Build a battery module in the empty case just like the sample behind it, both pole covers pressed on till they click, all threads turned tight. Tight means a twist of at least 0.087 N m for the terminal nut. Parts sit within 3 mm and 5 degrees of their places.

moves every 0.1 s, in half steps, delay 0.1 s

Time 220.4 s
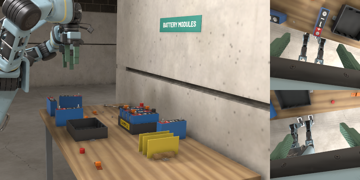C510 R431533586500600501550501413110e405486514 L410550670501600499549499413110e365530723

L480500537e460480532
L463498569e427466552
L447498596e393456564
L437498612e370456564
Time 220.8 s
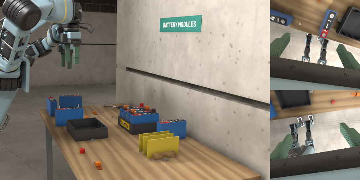C510 R431533586500600501550501413110e405486514 L404550681501600500549499413110e356526730

L437500616e367468553
R500500500 L437498616e383494544
L437498616e400522538
L438500619e409534531
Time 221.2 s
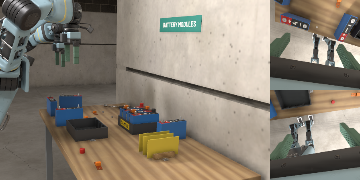C510 R431533586500600501550501413110e405486514 L390550706501600500549499413110e328520741

L439500617e414532523
L440500611e422532516
L444500600e434526509
L460500574
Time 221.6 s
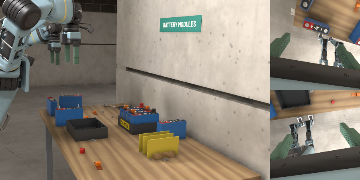C510 R431533587500600501550501413110e405486514 L376550731501600500549499413110e309527747

L478498545
L490498520
hold
hold
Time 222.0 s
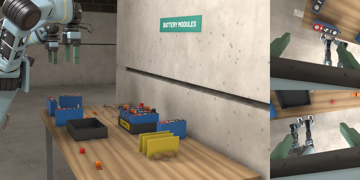C510 R431533587500600501550501413110e405486514 L371550739501600500549500413110e302530747

hold
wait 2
B501497502
B503492506
B505486510
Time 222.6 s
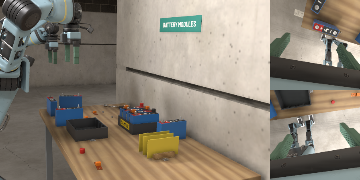C510 R431533587500600501550500413110e405486514 L371550739501600500549500413110e302530747

B508480513
B510475517
L503500499 B511471520
B512468522
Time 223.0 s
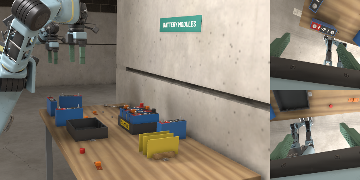C510 R438533585500600501553500415110e415486512 L372550735501600500553500415110e303530740

B513467523
B513466524
B514465524
B514466524
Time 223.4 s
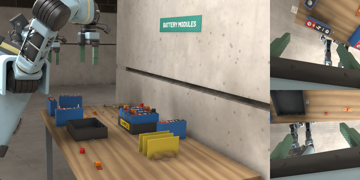C510 R452533584500600501559500419110e433486509 L375550729501600500559500419110e306530729

B513467523
B511470521
B510474518
B508478515
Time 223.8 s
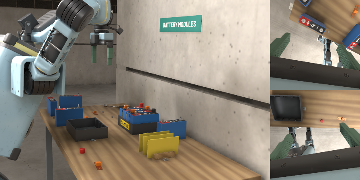C510 R465533583500600501564501423110e452486507 L379550722500600500564500423110e309530718

B506483512
B504489508
B502495504
hold
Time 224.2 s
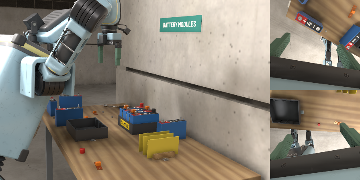C510 R472533583500600501567501426110e462486506 L381550719500600501567500426110e311530712

hold
hold
hold
hold
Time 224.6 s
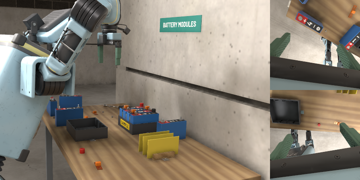C510 R472533583500600501567500426110e462486506 L380550719501600500567500426110e311530711

hold
R502498497500502500500
R508498491501504498500
R517498484503506499500
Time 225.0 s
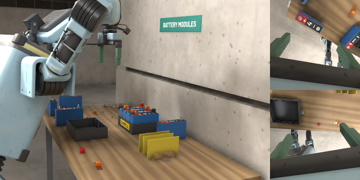C510 R472533583500600501567500426110e462486506 L380550719500600500567500426110e311530711

R521496477504510498500e494510475
R525496471505512499500e488512469
R528496465505514499500e489516463
R534498460505516499500e493522461
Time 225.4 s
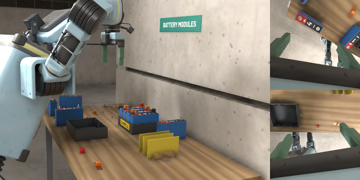C510 R477533578501600504562502421110e461488501 L380550719500600500567500426110e311530711

R537500455508518498500e492526455
R537504450508520498500e491532453
R538508446507520500500e493538454
R537512443508520502500e494544452
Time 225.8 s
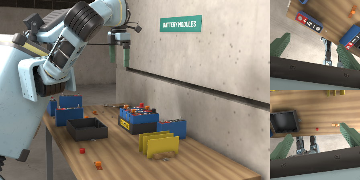C510 R485532568503599510551507414110e460494491 L380550719501600500567500426110e311530711

R537518443510520503500e496550453
R536524445510518503500e499554455
R534532448509516505500e502558459
R531538453508516507500e506562464
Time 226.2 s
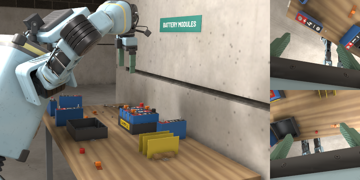C510 R493536556502599517537515408110e460505481 L380550719501600500567500426110e311530711

R529546459508514507500e511568470
R529548468508512507500e514568476
R525552478506508509500e521568485
R522556487504506509500e526566492
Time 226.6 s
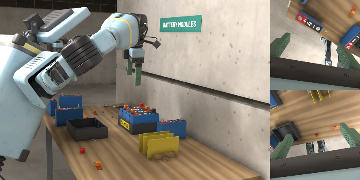C510 R500546547499597523526523406110e462520474 L380550719501600500567500426110e311530711

R520558498502504508500e531566500
R518556509500500507500e536560510
R516552517500498507500e537558516
R513550524499496506500e539550521
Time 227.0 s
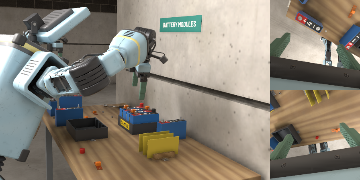C510 R504558547493596525522526406110e468534474 L380550719501600500567500426110e311530711

R512544531495494504500e542542528
R511540537493492503500e542534530
R508534540493492500500
R507528539492490498500
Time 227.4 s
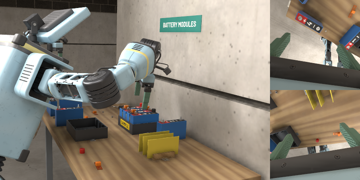C510 R507568553488597522525525406110e477544480 L380550719500600500567500426110e311530711

R505524538490490497500e536514538 Le501500498
R506518536490492497500e534506537
R506512536490492494500e529500536 Le501500498
R505512534490492494500e528498535
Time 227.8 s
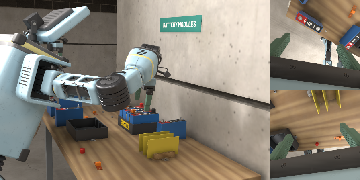C510 R508573562489598515532518407110e485547488 L380550719501600500567500426110e311530711

R506504529491492492500e526492534
R506504525491492492500e520490529
R505504522491494492500e518490528
R505500519491496492500e514492523
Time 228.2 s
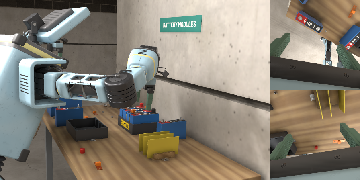C510 R510575568494600507539509408110e490546496 L380550719500600500567500426110e311530711

R503498514492496493500e512490519
R503498511496496495500e508490514
R502500508496498495500
R501500505
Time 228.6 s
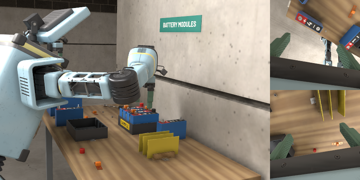C510 R510575572499600501542502409110e492544500 L380550719500600500567500426110e311530711

hold
hold
hold
R500516500500498500500
R500536500500498500460
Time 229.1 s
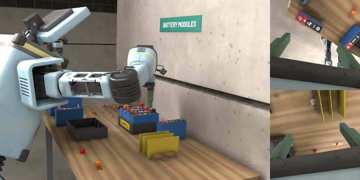C510 R510575573500600500542500409110e493544501 L380550719500600500567500426110e311530711

R500558500500500500460
R500568500500500500460
R498556499500500500460
R500536500500500500460
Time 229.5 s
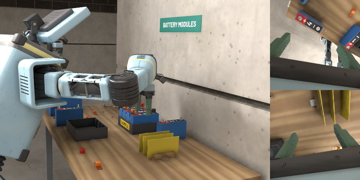C510 R510586573500600500543500409078e492547499 L380550719500600500567500426110e311530711

R500516500500500500460
R500504500500500500472
hold
hold
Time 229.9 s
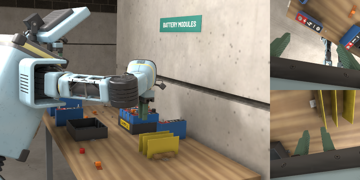C510 R510591573500600500542500409021e492548499 L380550719500600500567500426110e311530711

R512516491
R528534482
R532552477
R531564479
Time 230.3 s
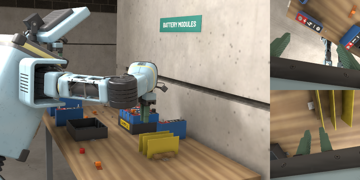C510 R513594571500600500542500409021e491549498 L380550719501600500567500426110e311530711

R522566487500502500500
R508558495
R500544500
R500526500
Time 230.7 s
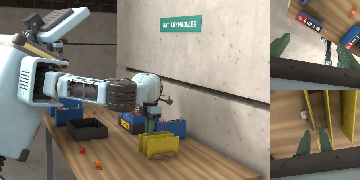C510 R518608568499600500542500409021e490552496 L380550719500600500567500426110e311530711

R500512500
hold
hold
hold
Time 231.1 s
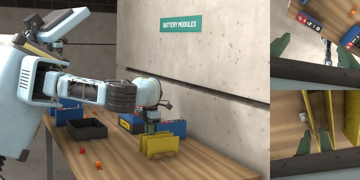C510 R518612568500600500542500409021e490553496 L380550719500600500567500426110e311530711

R500500500500500500479
hold
hold
hold
R500490500
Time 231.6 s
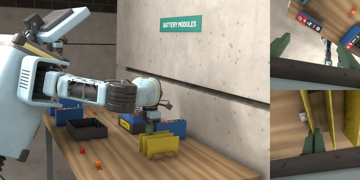C510 R518612568500600500542500409003e490553496 L380550719500600500567500426110e311530711

R500472500e499486495
R500446500
R499426502
R488432509
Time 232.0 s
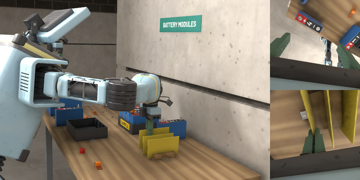C510 R518606568500600500542500409003e490550496 L380550719500600500567500426110e311530711

R468456525
R444480546
R420494564
R403498575
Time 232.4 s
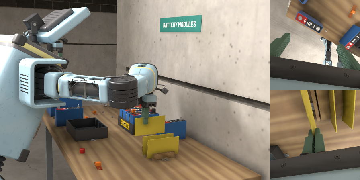C510 R511595573500600500542500409003e492549499 L380550719500600500567500426110e311530711

R399500579e532496564
R396500580e533494581
R396500580e531496596
R398500581e527496605
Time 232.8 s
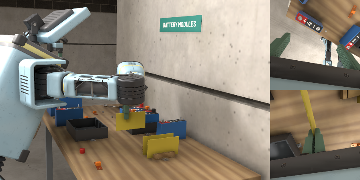C510 R489595590500600499542499409003e498548514 L380550719500600500567500426110e311530711

R399500579e520498617
R398500581502498501500e511500628
R398498581e500492631
R398500581
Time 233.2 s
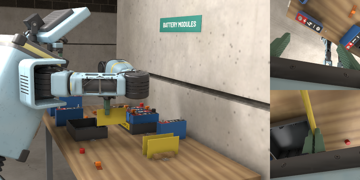C510 R466595607500600499542500409003e502548539 L380550719500600500567500426110e311530711

R398500581
R401500575500500500500
R407500572
R425500558
